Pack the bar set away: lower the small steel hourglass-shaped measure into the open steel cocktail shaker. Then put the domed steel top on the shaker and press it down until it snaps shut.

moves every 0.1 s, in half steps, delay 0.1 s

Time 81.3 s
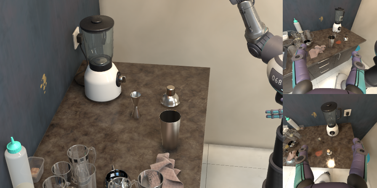C534 R553686699416555502508509599083t500450596i508549597m492549597e580661643 L595713541425529559563505578083t500550596i508451597m492451597e683703514

hold
R489512495502498497500t500504500i500496500m500496500
R473532483506494492500t500507500i500493500m500493500
R453552473508488488500t500510500i500490500m500490500
R441568466509486484500t500511500i500490500m500490500e453528473
R433576463511484481500t500509500i500489500m500489500e447536471
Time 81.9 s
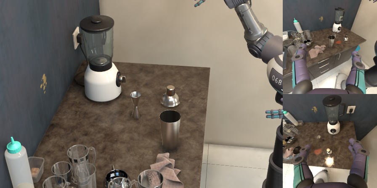C534 R546695695420560500502504600071t500459596i508540597m492540597e576663641 L595713541425529559563505578083t500550596i508451597m492451597e683703514

R431578462511484481500t500507500i500489500m500489500e451540469
R432576461513484482500t500505500i500489500m500489500e455544466
R434576462513484482500t500505500i500489500m500489500e458546469
R432576461511484481500t500506500i500489500m500489500e463548469
R431576459511484481500t500507500i500488500m500488500e464550471
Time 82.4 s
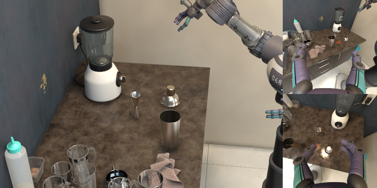C534 R528716684432574496487494599045t500468597i508525597m492525597e563674632 L595713541425529559563505578083t500550596i508451597m492451597e683703514

R432574458513484482500t500508499i500494499m500494499e467554470
R432574458511484484500t500508499i500494499m500494499e472554473
R432572458511484484500t500509500i500496500m500496500e476556478
R432572458510486482500t500508500e476558481
R431572455510486482500t500508498i500493498m500493498e479558485
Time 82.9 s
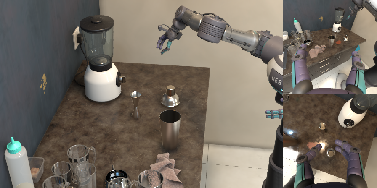C534 R510736672446584496471486595023t500480596i508515597m492515597e555688624 L595713541425529559563505578083t500550596i508451597m492451597e683703514

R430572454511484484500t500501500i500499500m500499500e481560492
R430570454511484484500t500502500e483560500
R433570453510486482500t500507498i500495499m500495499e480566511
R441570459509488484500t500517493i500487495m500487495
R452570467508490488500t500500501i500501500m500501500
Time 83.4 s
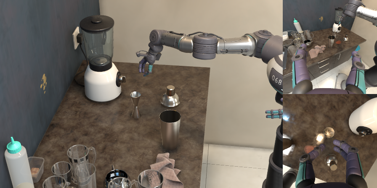C534 R492756659462592498456483588011t500488595i508510596m492510596e550705623 L595713541425529559563505578083t500550596i508451597m492451597e683703514

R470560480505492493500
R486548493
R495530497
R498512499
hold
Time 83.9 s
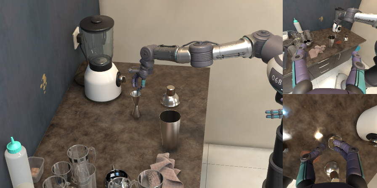C534 R486769656466594499451483586015t500486596i508512596m492512596e547716628 L595713541425529559563505578083t500550596i508451597m492451597e683703514

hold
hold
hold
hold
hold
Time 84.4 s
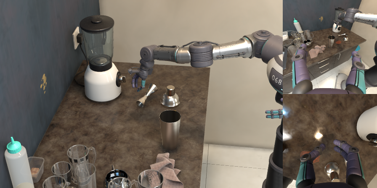C534 R486769656466594499451483586015t500486596i508513596m492513596e547716628 L595713541425529559563505578083t500550596i508451597m492451597e683703514

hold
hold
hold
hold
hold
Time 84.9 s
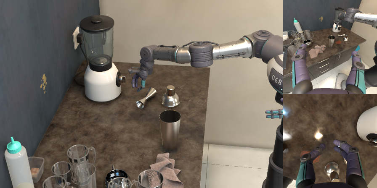C534 R486769656466594499451483586015t500486596i508513596m492513596e547716628 L595713541425529559563505578083t500550596i508451597m492451597e683703514

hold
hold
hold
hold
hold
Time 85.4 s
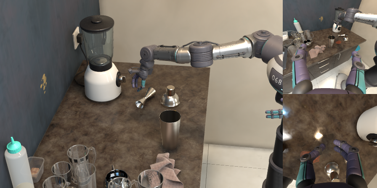C534 R486769656466594499451483586015t500486596i508513596m492513596e547716628 L595713541425529559563505578083t500550596i508451597m492451597e683703514

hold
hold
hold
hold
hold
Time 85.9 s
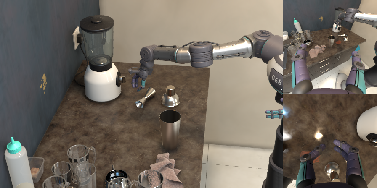C534 R486769656466594499451483586015t500486596i508513596m492513596e547716628 L595713541425529559563505578083t500550596i508451597m492451597e683703514

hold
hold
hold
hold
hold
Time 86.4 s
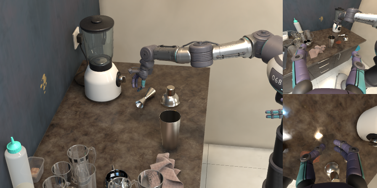C534 R486769656466594499451483586015t500486596i508513596m492513596e547716628 L595713541425529559563505578083t500550596i508451597m492451597e683703514

hold
hold
R500510500e501514498 L500508500e500510500
R500526500e501530498 L500524500e500526500
R500540500e500540500 L500540500e500540500
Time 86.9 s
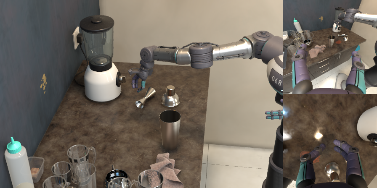C534 R486771656466594499451483586015t500486596i508513596m492513596e547717628 L595715541425529559563505578083t500550596i508451597m492451597e683703514

R500548500e500546500 L502550501e500546500
R502552501e500548500 L502552501e500548500
R502548501e500546500 L500548500e500546500
R500542500e500544500 L500544500e500544500
R500534500e501540498 L500534500e500540500
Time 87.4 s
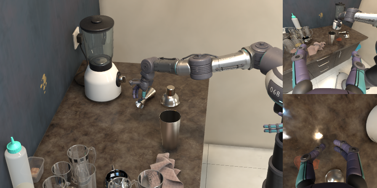C534 R486784656466594499451483586015t500486596i508513596m492513596e547730628 L595728541425529559563505578083t500550596i508451597m492451597e683715514

R500520500e501528498 L500520500e500530500
hold
hold
hold
hold
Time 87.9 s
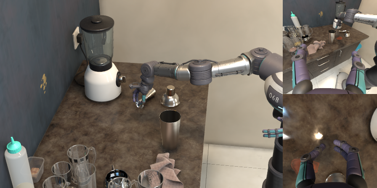C534 R486788656466594499451483586015t500486596i508513596m492513596e547735628 L595732541425529559563505578083t500550596i508451597m492451597e683722514

hold
R505498513508496498500t500497499i500504500m500504500
R512494525516490494500t500493499i500507500m500507500
R515490535523486492500t500491500i500510500m500510500
R518490544526484491500
R520492548528482491500
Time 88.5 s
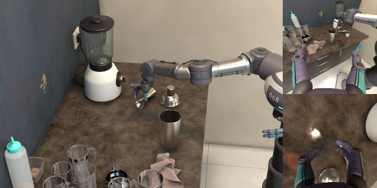C534 R488787660469595507445476580026t500480596i508518597m492518597e547735628 L595732541425529559563505578083t500550596i508451597m492451597e683722514

R522494549530480489500t500498500
R521496551530480489500
R522500552528482491500
R522502552528484491500e499520502
R520502548526484491500e503522499
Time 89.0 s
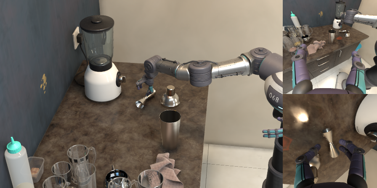C534 R493786674474593528430462561035t500476596i508523596m492523596e547737628 L595732541425529559563505578083t500550596i508451597m492451597e683722514

R515502537519488494500
R510502524512492496500
R506502512507496497500
hold
R500500500
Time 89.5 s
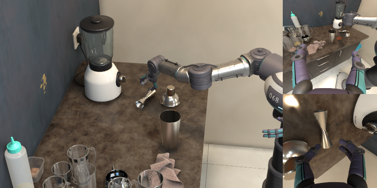C534 R497786683476589540423458547035t500476596i508523596m492523596e548740628 L595732541425529559563505578083t500550596i508451597m492451597e683722514

hold
R500504500
R497526501
R496550502499498502500
R494564505
R490566508
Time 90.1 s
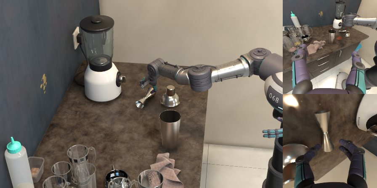C534 R497792683475589539422458547035t500476596i508523596m492523596e548743630 L595732541425529559563505578083t500550596i508451597m492451597e683722514

R488554506
R491538506
R495520504
hold
hold
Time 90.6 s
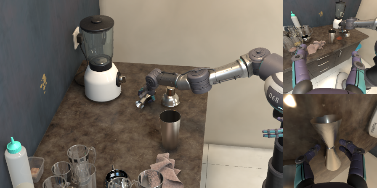C534 R494804685475589539422457546035t500476596i508523596m492523596e548751637 L595732541425529559563505578083t500550596i508451597m492451597e683722514

Rt500502500i500499500m500499500
Rt500505500i500495500m500495500
hold
Rt500505500i500495500m500495500
Rt500505500i500495500m500495500
Rt500505500i500495500m500495500
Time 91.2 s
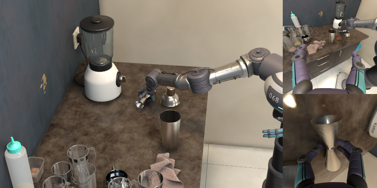C534 R494804685475589539422457546025t500481596i508518597m492518597e548751637 L595732541425529559563505578083t500550596i508451597m492451597e683722514

Rt500505500i500495500m500495500
Rt500505500i500495500m500495500
Rt500505500i500495500m500495500
Rt500505500i500495500m500501500
Rt500500499i500497500m500501500
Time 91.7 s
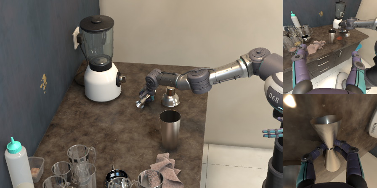C534 R494804685475589539422457546014t500487596i508512597m492513597e548750637 L595732541425529559563505578083t500550596i508451597m492451597e683722514

Rt500506497i500496498m500494498
Rt500512494i500490496m500489496
Rt500517492i500487494m500486495
Rm500488496
hold
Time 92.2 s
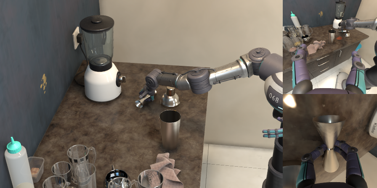C534 R494804685475589539422457546010t500490595i508511596m492511596e548751637 L595732541425529559563505578083t500550596i508451597m492451597e683722514

hold
R501480491491500506500
R504460483482500512500e496466471
R507444476476502517500
R508434471472502519500
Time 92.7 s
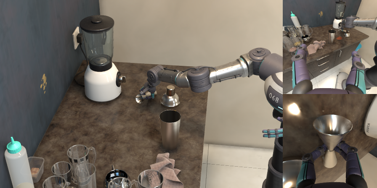C534 R495799682470590531425457550009t500491595i508510596m492511597e548747634 L595732541425529559563505578083t500550596i508451597m492451597e683722514

R507442469470502523500
R506456470470502523500t500513494m500488495
R506474470468502522500
R507488469468502522500e503476492
R507496469468504522500e501482498
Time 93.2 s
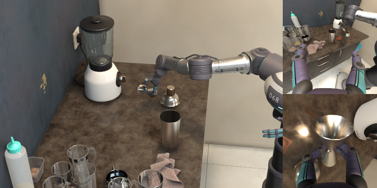C534 R496787673452587506435460564005t500493594i508507595m492510596e547731629 L595732541425529559563505578083t500550596i508451597m492451597e683722514

R507500469468504522500t500509495i500494498m500491497e501484503
R507500469470502523500
R507500469471502521500
R504500469468502522500t500507497i500494498
R504500469468502522500m500494498
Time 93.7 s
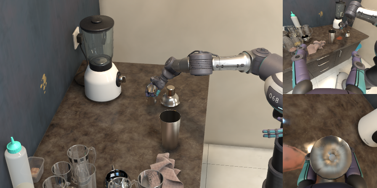C534 R498787664435574483444468576000t500499592i508502593m492502594e548727629 L595732541425529559563505578083t500550596i508451597m492451597e683722514

R507500469468502522500
R507500469468502522500t500508495i500494497
R507500469470504523500t500509495i500493497m500493497e498504506
R507500469470504523500
R507502469469502520500
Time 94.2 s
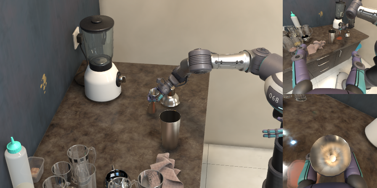C534 R499787655421552466452482586000t500500592i508501594m492502594e547726632 L595732541425529559563505578083t500550596i508451597m492451597e683722514

R506502470469502520500i500493497
R504502469471502521500e497506522
R506500470472502519500i500492496e497504529
R506498477477500516500t500506497i500495498m500495498e498502528
R502498487486500510500t500502500i500498500m500498500e498504523
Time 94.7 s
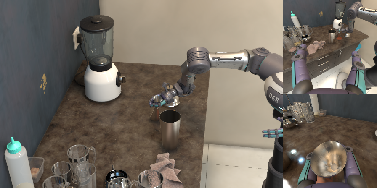C534 R501787647413526457455498589000t500501592i508501594m492501594e546728637 L595732541425529559563505578083t500550596i508451597m492451597e683722514

R500500493494500505500t500501500i500500501m500499500e499502512
Rt500502499i500498499e500500507
Rt500503499i500497499m500497499
hold
R502500501
R503502507493500500500
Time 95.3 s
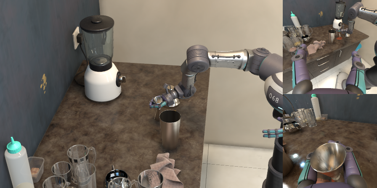C534 R501786646412520456455500589000t500499594i508502595m492502596e546728641 L595732541425529559563505578083t500550596i508451597m492451597e683722514

R504502512486500503500t500504498e499508529
R501504516482500505500e501510534
R501504516482500505500t500505498i500496498m500496498e502510536
R503504514483500503500t500506497i500495498m500495498e504508537
R503502514483500503500m500494497e503512534
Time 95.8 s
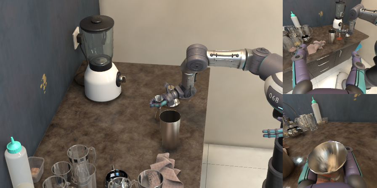C534 R501787649412513454455510589000t500500594i508502596m492502596e546730648 L595732541425529559563505578083t500550596i508451597m492451597e683722514

R502500508489500502500t500498500i500502500m500502500
R502500504t500483503i500515502m500515502
Rt500476502i500521501m500523501
Rt500475502i500523501m500522501
Rt500484500
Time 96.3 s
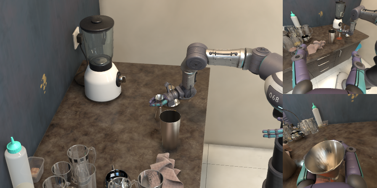C534 R502787651412508453455516588013t500488596i508512597m492513597e546732652 L595732541425529559563504578083t500550596i508451597m492451597e683721514

hold
Rt500497499
hold
hold
R513480506501502498500e504474512
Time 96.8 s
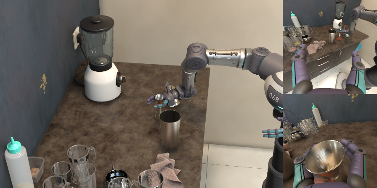C534 R502787651412508453455516588044t500472596i508527597m492527597e546732652 L595732541425529559563505578083t500550596i508451597m492451597e683721514

R524460512503504492500e509442516
R523444509504510483500
R517436504507514476500t500502500i500498500m500498500
R510442502508518471500t500505500i500495500m500495500
R506458502509518470500t500509500i500492500m500491500
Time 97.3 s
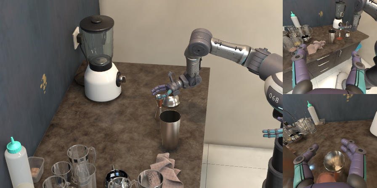C534 R506775653411523462465518592042t500473596i508527597m492526597e549716651 L595732541425529559563505578083t500550596i508451597m492451597e683722514

R506476499509518470500t500511500i500489500m500489500
R503488495509518470500t500505500i500496500m500497500
R502492494509518470500t500510498i500492498m500492498
R501492496510518468500t500501500i500498500m500498500
R501492496510518468500t500503500i500496500m500496500
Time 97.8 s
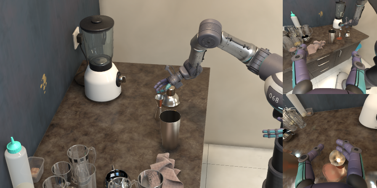C534 R507771652416551480486516598020t500485595i508516596m492516597e556701639 L595732541425529559563505578083t500550596i508451597m492451597e683722514

R502492494509518470500t500510497i500491498m500491498
R502494494509518470500t500500501i500499500m500499500
R502494494509518470500t500503499i500497499m500496499
R501492496510518468500t500496502i500502501m500503501
R501494496510518468500
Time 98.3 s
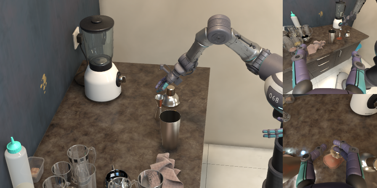C534 R508769651433574498507509599011t500489595i508512596m492511596e563693632 L595732541425529559563505578083t500550596i508451597m492451597e683722514

R501496498511520471500
R501498498511520471500
R498500499510518468500
R498502499510518468500
R500504500511518471500
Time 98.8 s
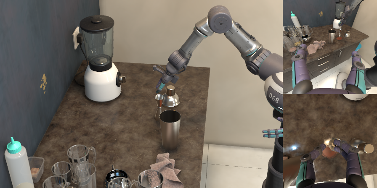C534 R508769650457589516524495597015t500486596i508513597m492513597e565690646 L595732541425529559563505578083t500550596i508451597m492451597e683722514

R500506500509516472500
R500506500506512477500
R500504500503508485500
R500500500502504494500
R502500501
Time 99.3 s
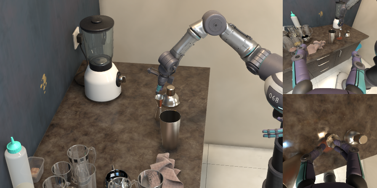C534 R508770650478594525533483593015t500486596i508513597m492513597e560695650 L595732541425529559563505578083t500550596i508451597m492451597e683722514

hold
hold
R500518500
R500536500
R499546502e481522482
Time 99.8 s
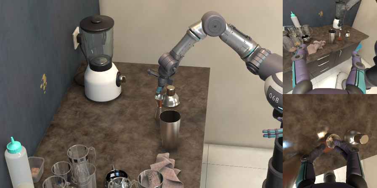C534 R508773650478594525533483593015t500486596i508513597m492513597e560696650 L595732541425529559563505578083t500550596i508451597m492451597e683722514

R499546502
R500540500
R500530500
R500518500
hold
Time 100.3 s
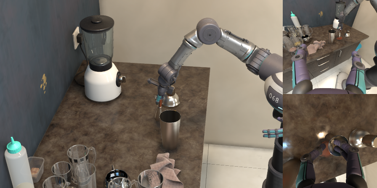C534 R508783650478594525533483593015t500486596i508513597m492513597e555701646 L595732541425529559563505578083t500550596i508451597m492451597e683722514

hold
Rt500503500i500498500m500498500
Rt500506500i500495500m500495500
R500500500m500495500
Rt500504500i500495500m500495500
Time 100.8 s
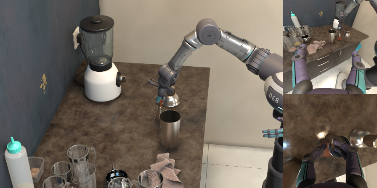C534 R508783650478594525533483593010t500490596i508511597m492511597e555702646 L595732541425529559563505578083t500550596i508451597m492451597e683722514

Rt500504498i500498499m500498499
Rt500509495i500494497m500494497
Rt500509495i500493497m500493497
R500502500t500510494i500492496m500491496
Rt500511494i500490496m500490496
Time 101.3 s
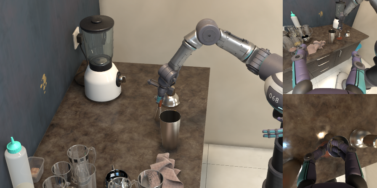C534 R508783650478594525533483593002t500494595i508508596m492508596e555702646 L595732541425529559563505578083t500550596i508451597m492451597e683722514

Rt500510494i500492496m500492496
Rt500512494i500490496m500490496
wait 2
R502472504
R502442504
R505418493501496498500
R506404480501492498500t500510495
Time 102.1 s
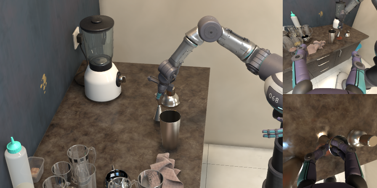C534 R508778651477594525533483593001t500495595i508508596m492507596e557699648 L595732541425529559563505578083t500550596i508451597m492451597e683722514

R506400467502490501500i500489495m500490495e543454501
R507400459502488501500t500511494m500489495e539460493
R509402452501484498500e535466492
R510408446501482498500
R512430430503478499500m500490495
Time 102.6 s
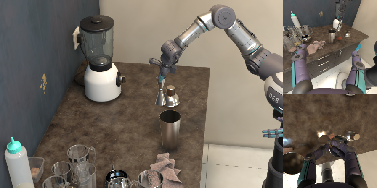C534 R510751642475594524523482596001t500495595i508508596m492507596e568687649 L595732541425529559563505578083t500550596i508451597m492451597e683722514

R516452414503472499500
R516478407503468499500t500510495i500490495
R517496409500468500500
R515502430500476500500
R510504454501484498500
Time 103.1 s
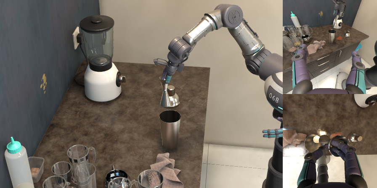C534 R514740619470594519498480598001t500495595i508508596m492507596e571684641 L595732541425529559563505578083t500550596i508451597m492451597e683722514

R504502476500492500500e503500482
hold
hold
hold
hold
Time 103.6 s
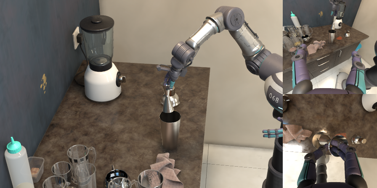C534 R516741613469594517491479597001t500495595i508507596m492507596e572684638 L595732541425529559563505578083t500550596i508451597m492451597e683722514

R506522495500498500500
R511548491
R508572491
R505588493
R503592492503500499500
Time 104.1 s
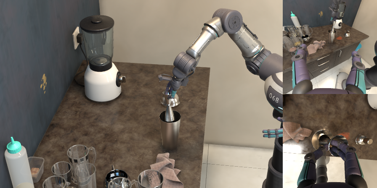C534 R517753611469594517490479597001t500495595i508507596m492507596e570686635 L595732541425529559563505578083t500550596i508451597m492451597e683722514

R504586491e477530455
R503572492494500501500
R501560496486500500500
R501548498480500498500
R500538500480500498500
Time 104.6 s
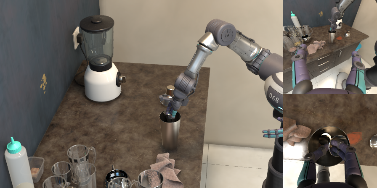C534 R518773609469594511489485598001t500495595i508507596m492507596e564693628 L595732541425529559563505578083t500550596i508451597m492451597e683722514

R502528501482500497500
R502524501487500498500
R500520500490500500500
R500518500493500500500t500508496i500493497m500493496
R499510502496500499500t500503499i500498499m500498499
